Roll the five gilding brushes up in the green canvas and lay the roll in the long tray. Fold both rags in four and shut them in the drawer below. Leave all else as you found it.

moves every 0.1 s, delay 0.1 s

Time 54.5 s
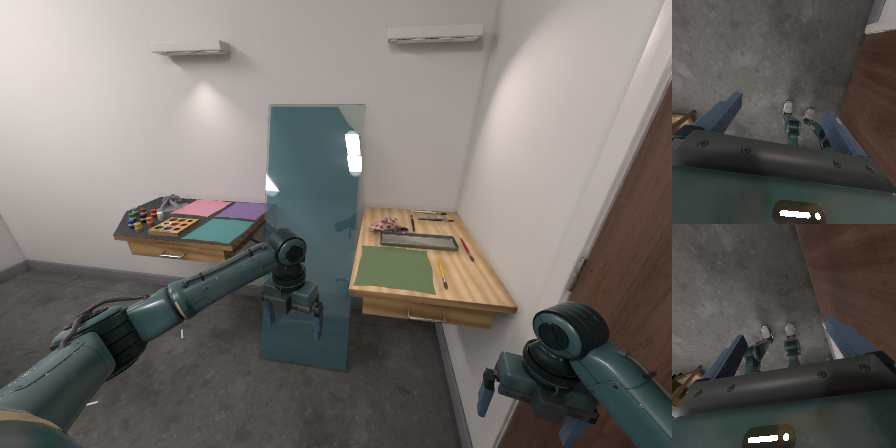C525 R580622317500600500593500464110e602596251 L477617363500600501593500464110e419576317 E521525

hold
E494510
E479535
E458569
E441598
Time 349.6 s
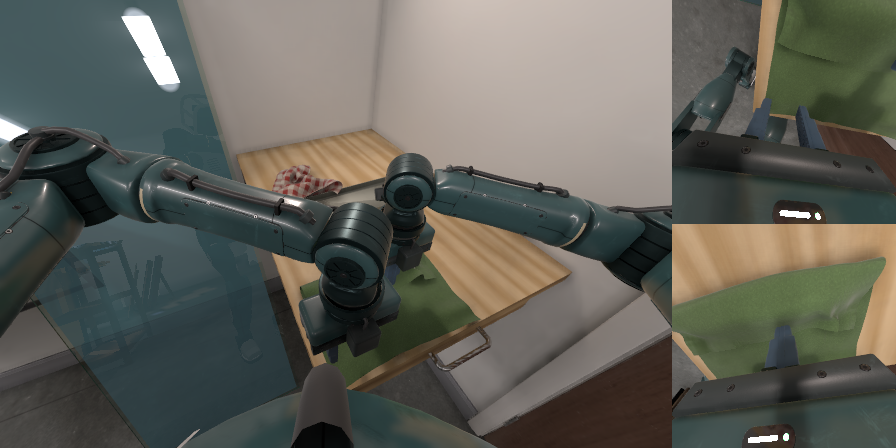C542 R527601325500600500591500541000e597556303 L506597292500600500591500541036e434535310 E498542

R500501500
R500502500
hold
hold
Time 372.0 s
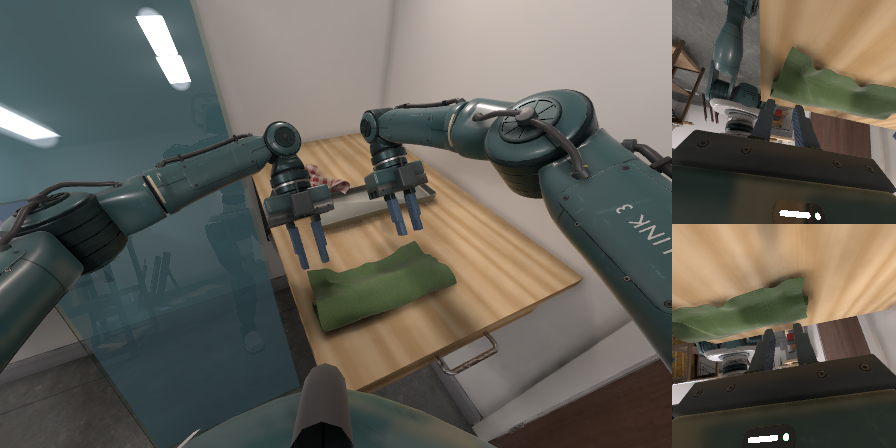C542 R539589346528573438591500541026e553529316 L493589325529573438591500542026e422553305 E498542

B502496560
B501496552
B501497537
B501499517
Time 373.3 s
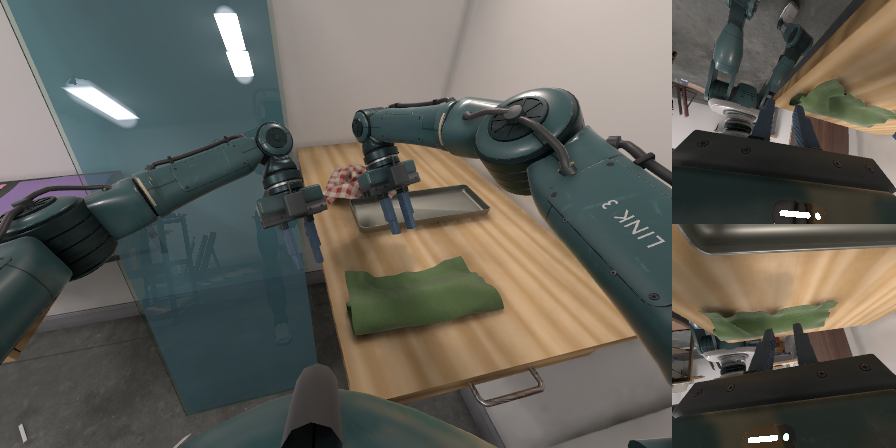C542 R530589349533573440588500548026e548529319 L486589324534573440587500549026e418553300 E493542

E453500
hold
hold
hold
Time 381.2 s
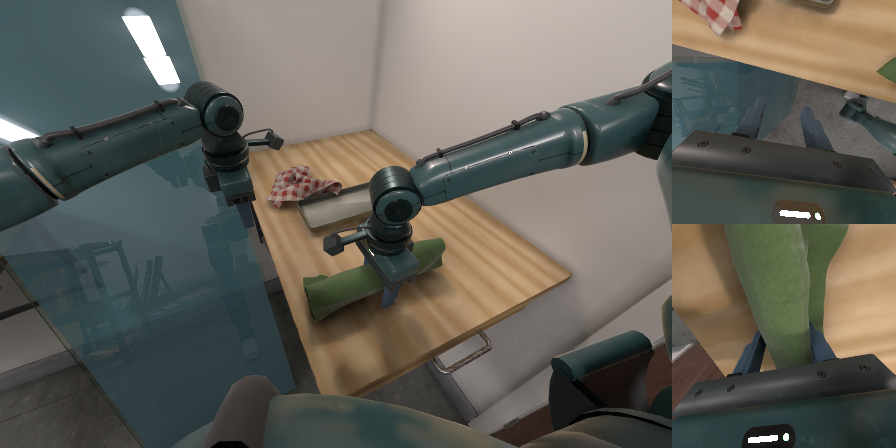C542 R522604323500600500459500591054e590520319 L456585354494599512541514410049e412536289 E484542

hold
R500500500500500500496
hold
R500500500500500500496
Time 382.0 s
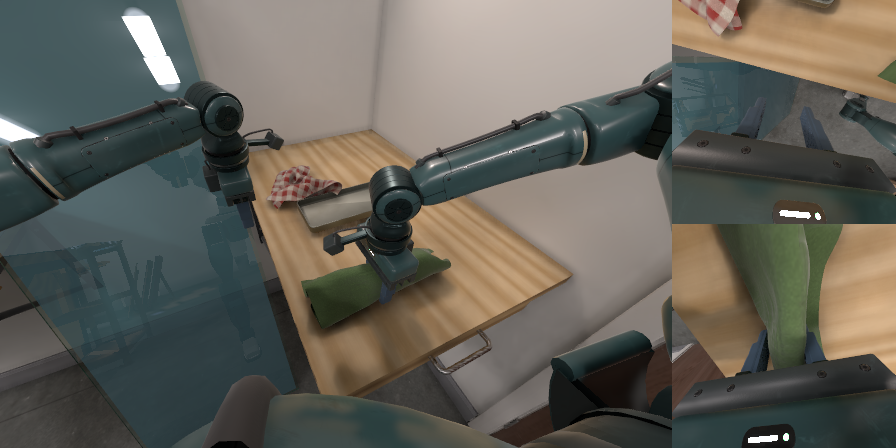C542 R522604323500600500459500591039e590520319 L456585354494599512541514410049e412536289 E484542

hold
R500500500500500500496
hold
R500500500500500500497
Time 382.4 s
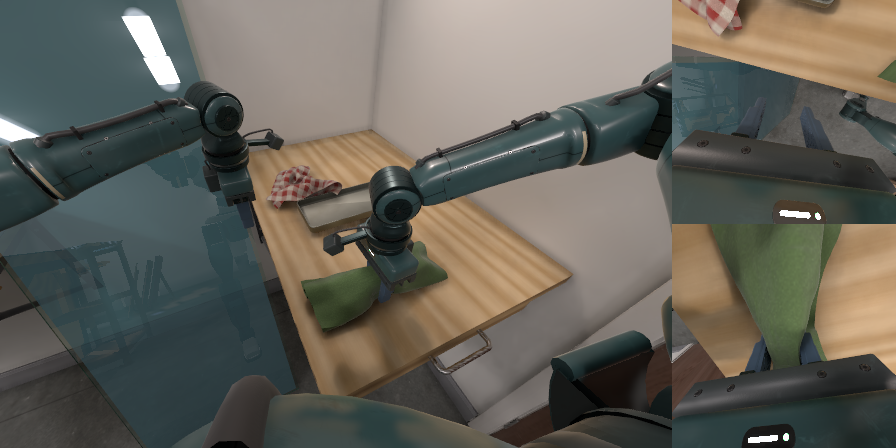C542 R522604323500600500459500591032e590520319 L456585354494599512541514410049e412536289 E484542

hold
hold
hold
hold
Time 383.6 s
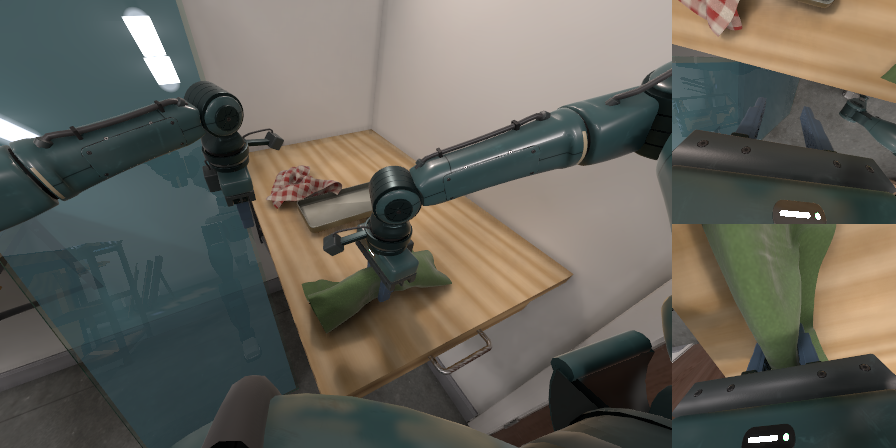C542 R522604323500600500459500591029e590520319 L456585354494599512541514410049e412536289 E484542

hold
R500500500500500500497
R500500500500500500497
R500500500500500500497
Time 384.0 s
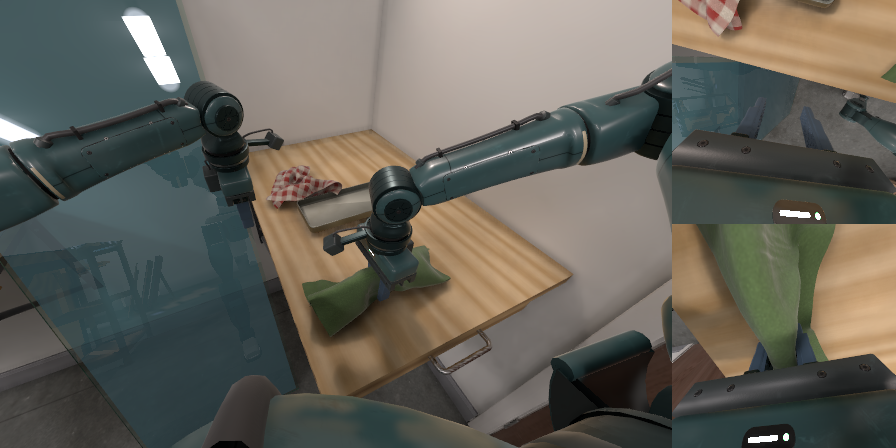C542 R522604323500600500459500591024e590520319 L456585354494599512541514410049e412536289 E484542

hold
R500501500500500500497
hold
hold
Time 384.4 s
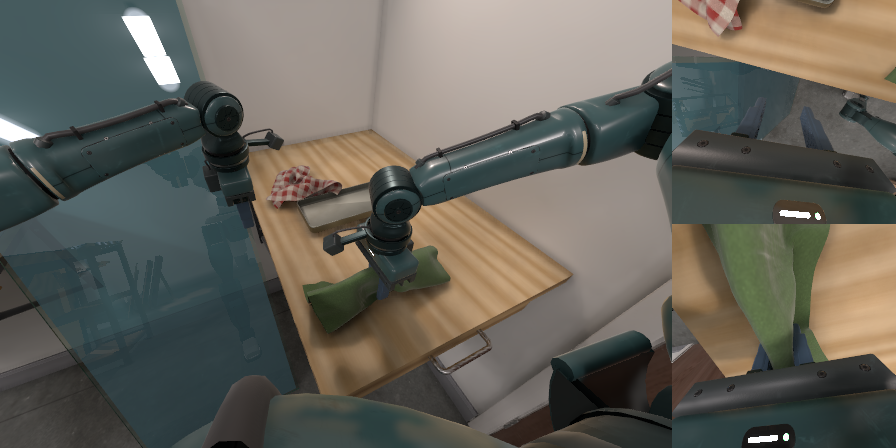C542 R522605323500600500459500591021e590520319 L456585354494599512541514410049e412536289 E484542

hold
hold
hold
R500500500
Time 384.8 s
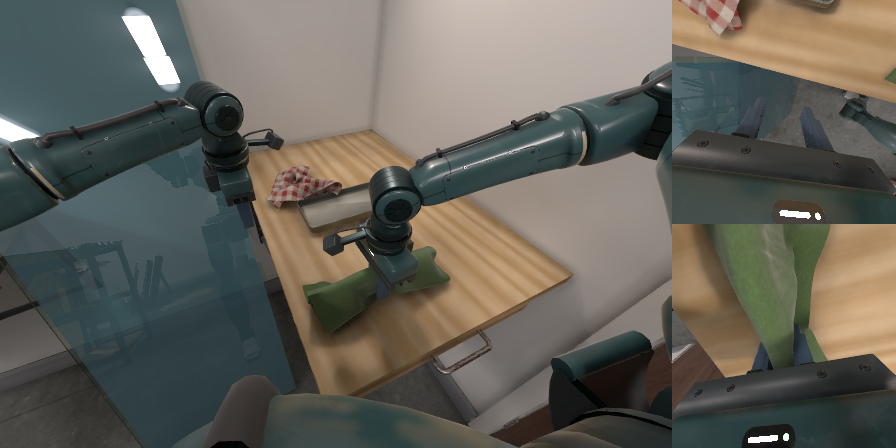C542 R522605323500600500459500591021e590520319 L456585354494599512541514410049e412536289 E484542

hold
hold
hold
hold
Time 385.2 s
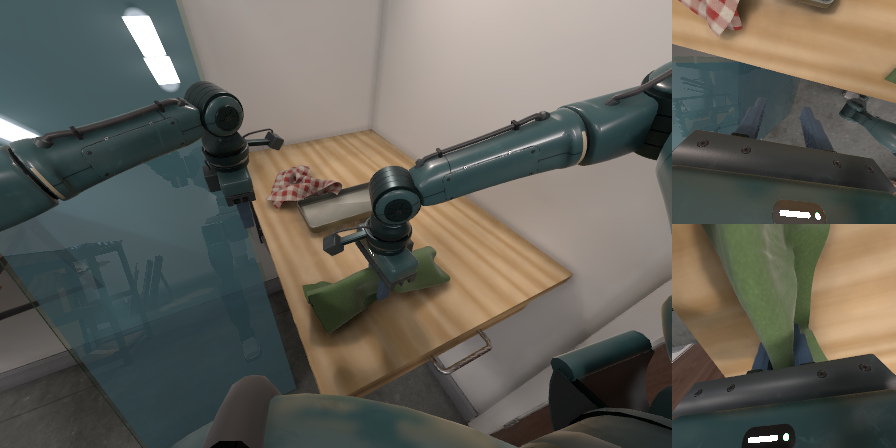C542 R522605323500600500459500591021e590520319 L456585354494599512541514410049e412536289 E484542

hold
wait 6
R500500500500500500497
hold
R500500500500500500497
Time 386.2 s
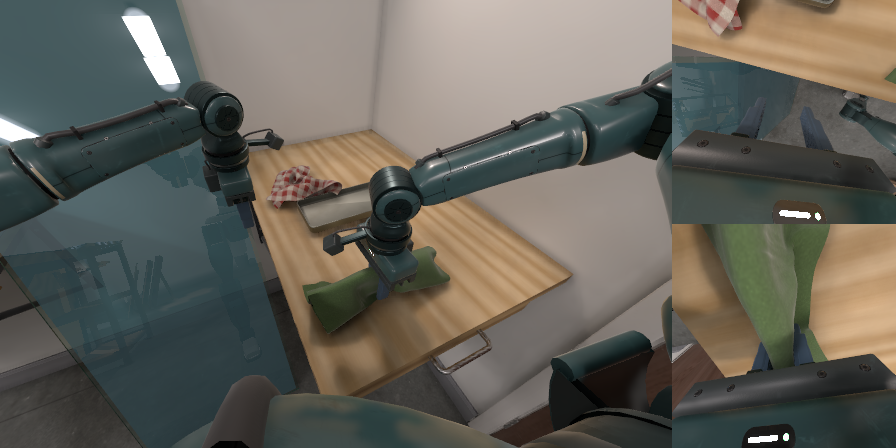C542 R522604323500600500459500591018e590520319 L456585354494599512541514410049e412536289 E484542

hold
R500500500500500500497
hold
hold
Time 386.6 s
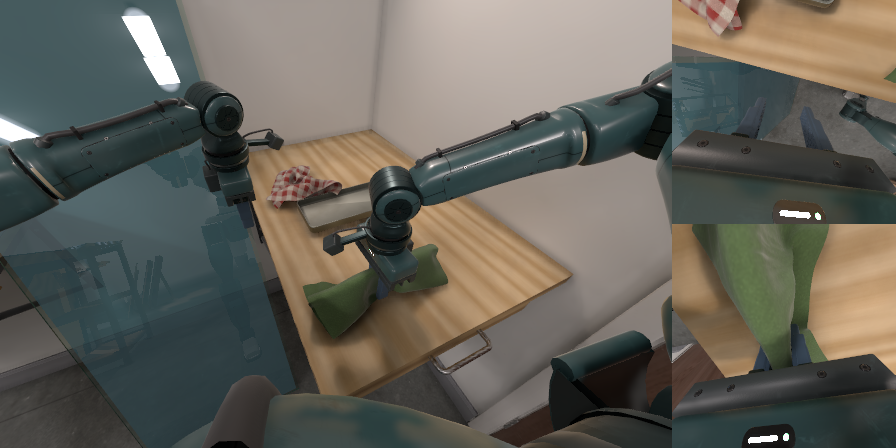C542 R522605323500600500459500591018e590520319 L456585354494599512541514410049e412536289 E484542

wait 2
R500497500
R500494501
R501490503
R501488505
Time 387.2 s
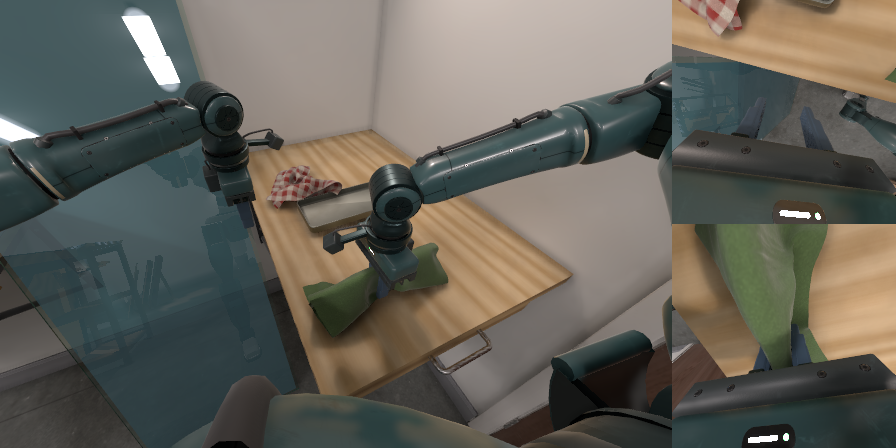C542 R522603323500600500459500591018e591520318 L456585354494599512541514410049e412536289 E484542

R502487508
R502488510
R503489511
R502490511
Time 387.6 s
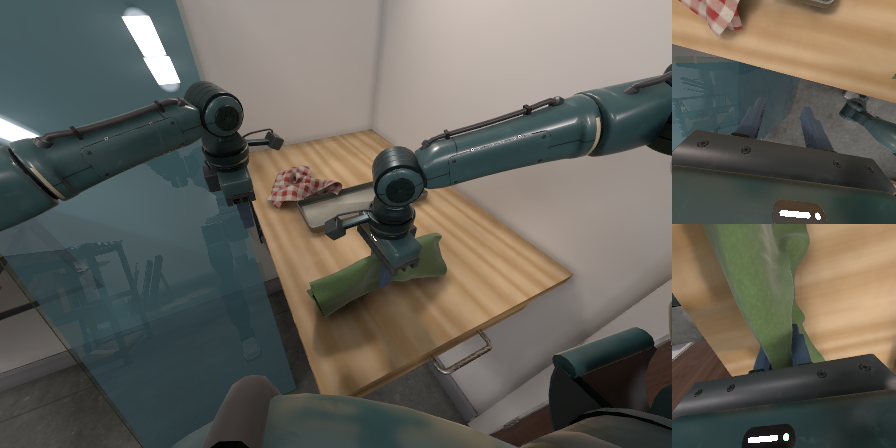C542 R522598326500600500459500591018e592518317 L456585354494599512541514410049e412536289 E484542

R503491512
R504493512
R504495513
R505496514
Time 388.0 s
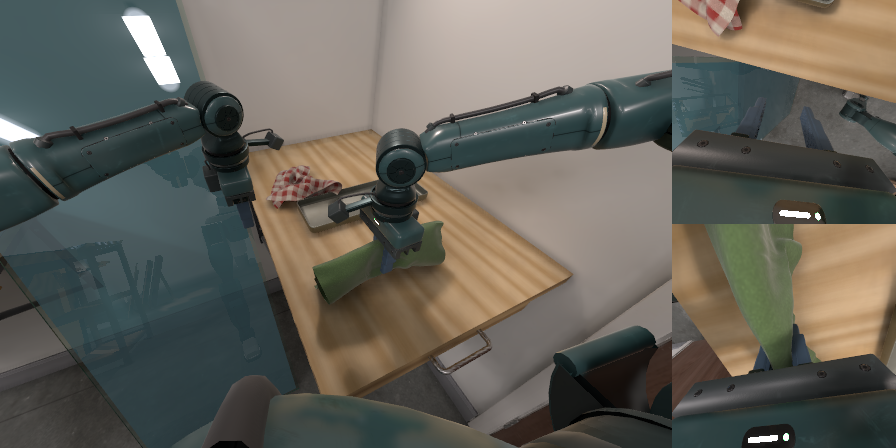C542 R524595332500600500459500591018e594518316 L456585354494599512541514410049e412536289 E484542

R505497515
R505498514
R505497514
R505497514e500497499
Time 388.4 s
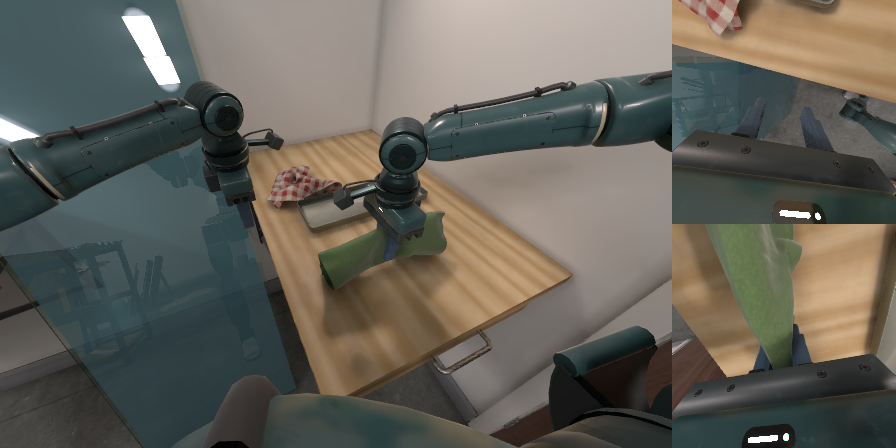C542 R526593338500600500459500591018e595518316 L456585354494599512541514410049e412536289 E484542

R505497514
R505497514
R505497514
R505498514
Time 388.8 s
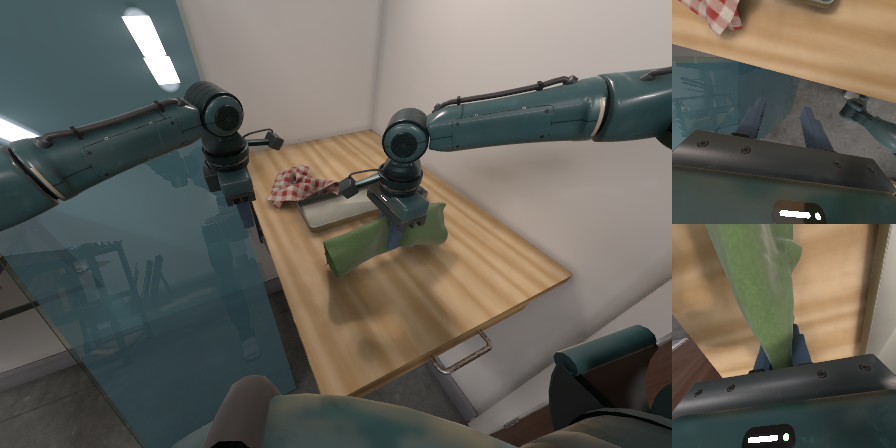C542 R528592344500600500459500591018e595518316 L456585354494599512541514410049e412536289 E484542

R504498511
R503498508
hold
hold
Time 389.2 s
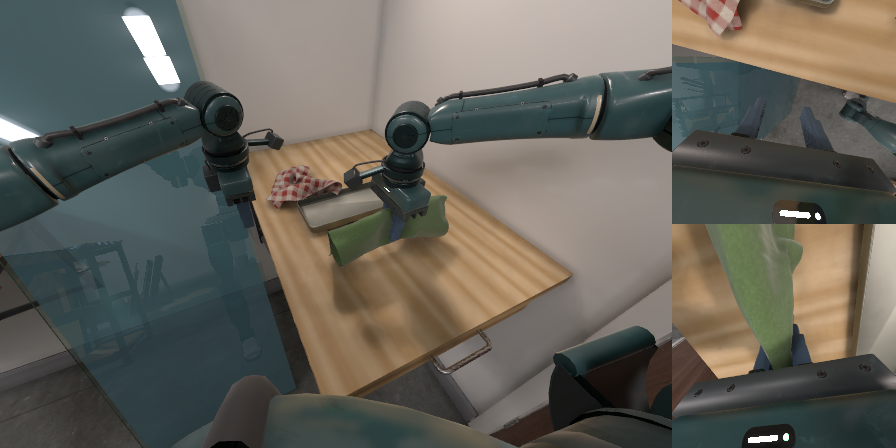C542 R530591348500600500459500591018e595518316 L456585354494599512541514410049e412536289 E484542

R500500500
hold
hold
R501501504
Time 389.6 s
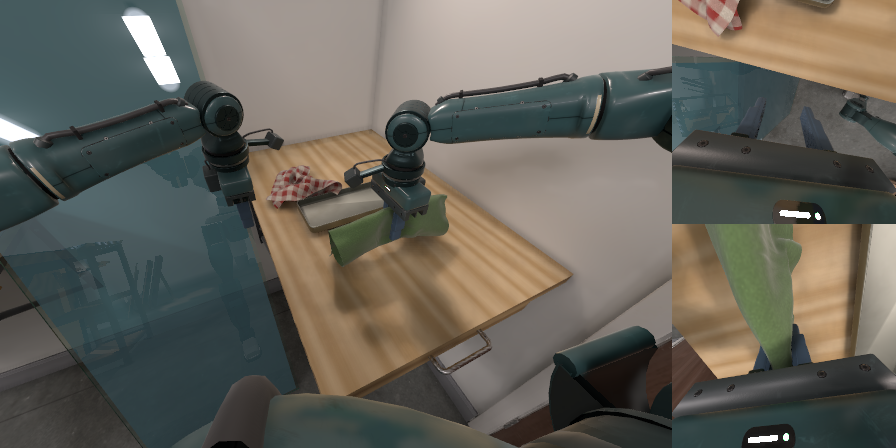C542 R530591348500600500459500591018e595518316 L456585354494599512541514410049e412536289 E484542

R502502508
R503504513
R504506516
R505506518
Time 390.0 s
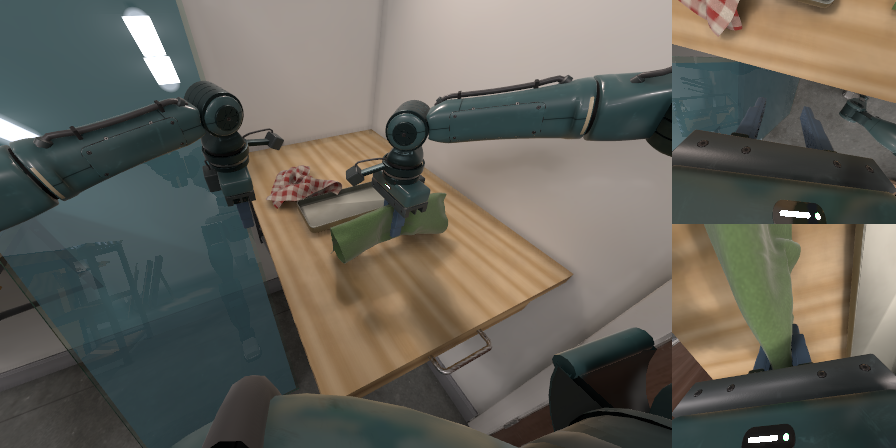C542 R531593353500600500459500591018e594520317 L456585354494599512541514410049e412536289 E484542

R505506519
R503505518
R500503519e489500506
R497501519
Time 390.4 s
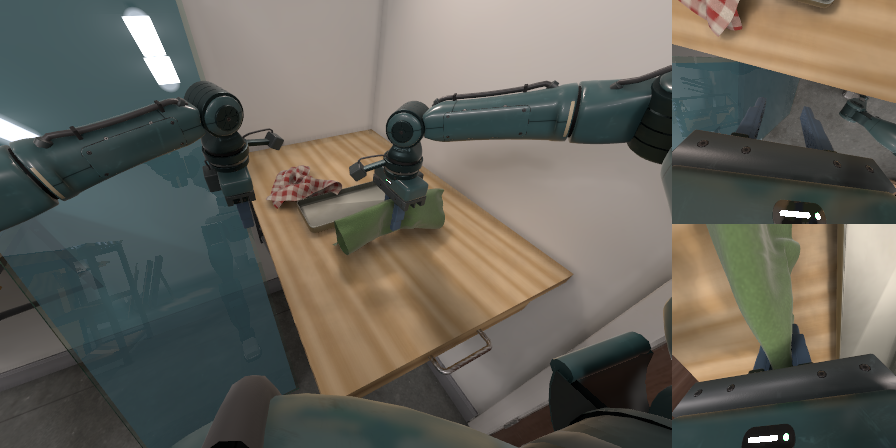C542 R532595360500600500459500591018e592521318 L456585354494599512541514410049e412536289 E484542

R495500518
R495501515
R496500511
hold
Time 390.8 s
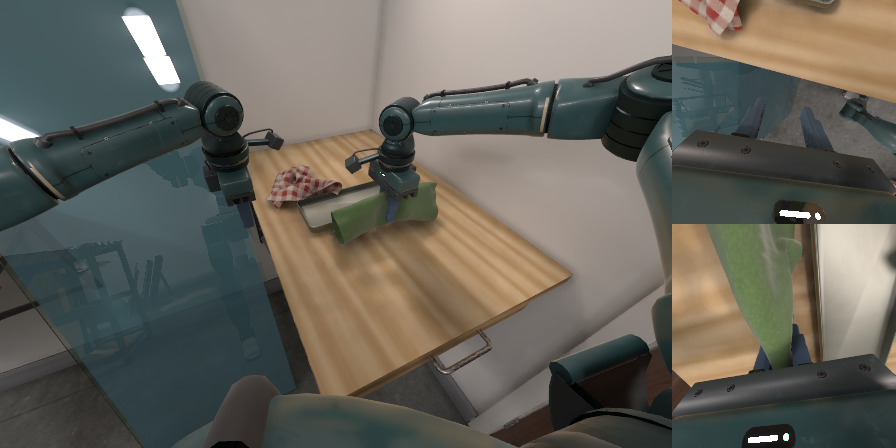C542 R530595367500600500459500591018e586522321 L456585354494599512541514410049e412536289 E484542

hold
R500500500
hold
hold
R499500502
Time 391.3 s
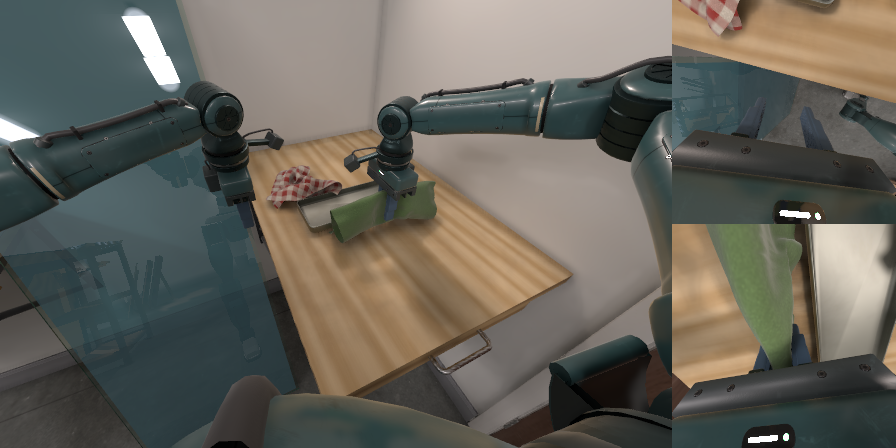C542 R530595368500600500459500591018e586522321 L456585354494599512541514410049e412536289 E484542

R499500504
R498499505
R497499505
R497500506
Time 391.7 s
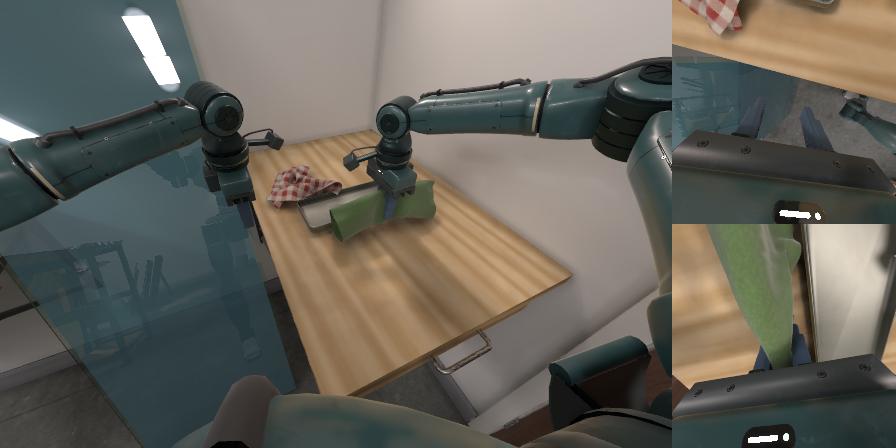C542 R530595369500600500459500591018e584523322 L456585354494599512541514410049e412536289 E484542

R498500506
R498500506
R497500505
R497500505
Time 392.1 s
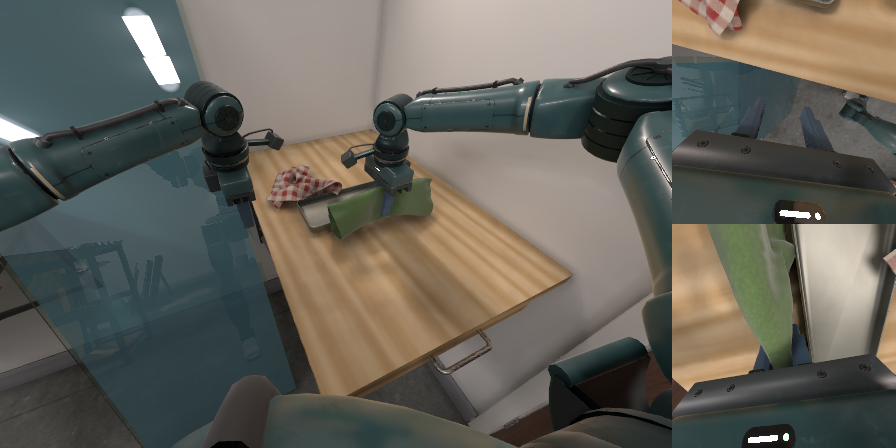C542 R529596372500600500459500591018e582523323 L456585354494599512541514410049e412536289 E484542

R498499505
R498499505
R497500505
R497500505
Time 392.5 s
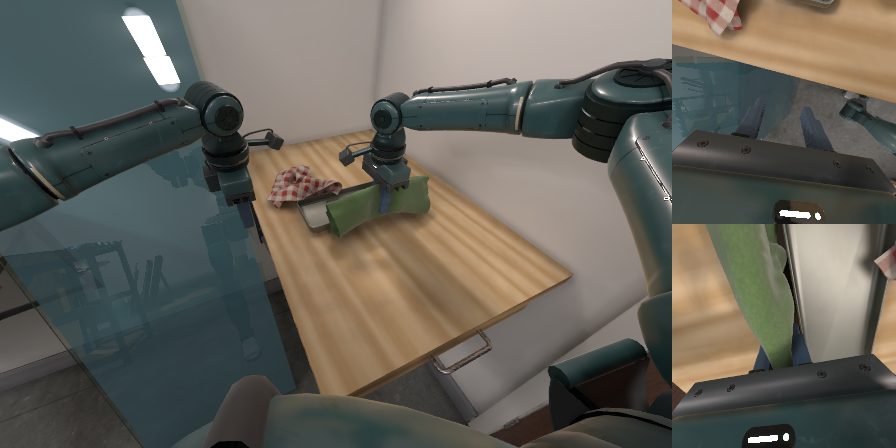C542 R528595373500600500459500591018e581524323 L456585354494599512541514410049e412536289 E484542

R498500506
R498500506
R497500505
R497500505
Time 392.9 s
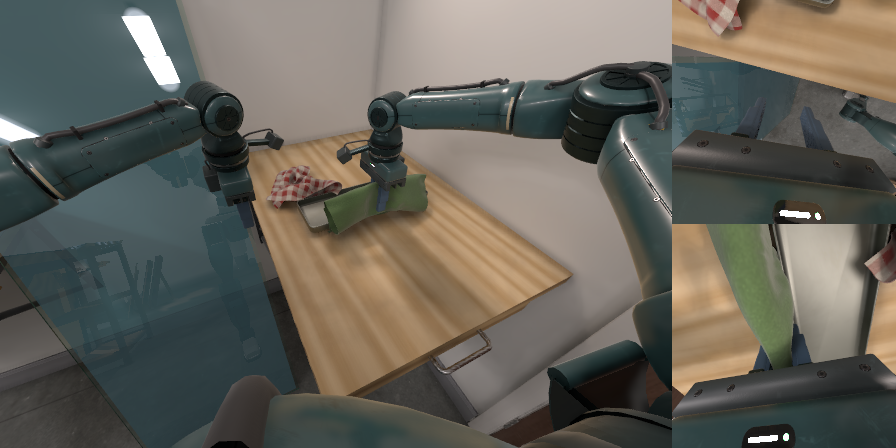C542 R527596376500600500459500591018e579524324 L456585354494599512541514410049e412536289 E484542

R498500505
R498499506
R497499506
R497500505e493499502
